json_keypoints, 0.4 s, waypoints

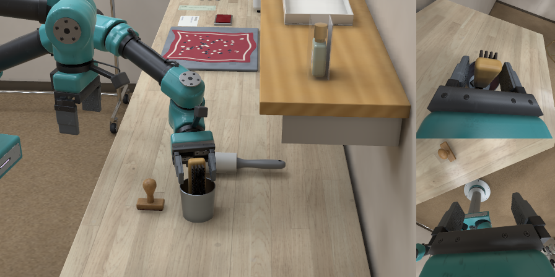R 633 -293 293, 0 0 -100, 0 -100 0, 94. L 825 -145 106, 38 -86 -34, -91 -41 0, 60. Camera 1203 -1401 892, -24 85 -47, 96 27 -1
{"right": {"points": [633.3, -292.5, 412.9, 633.3, -235.6, 292.9, 633.3, -349.6, 292.9]}, "left": {"points": [778.8, -42.4, 146.9, 788.1, -161.6, 105.4, 861.5, -128.9, 105.6]}}

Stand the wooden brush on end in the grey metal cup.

{"left": {"points": [768.8, -21.1, 165.4, 762.6, -147.2, 123.8, 866.8, -100.8, 124.1]}}
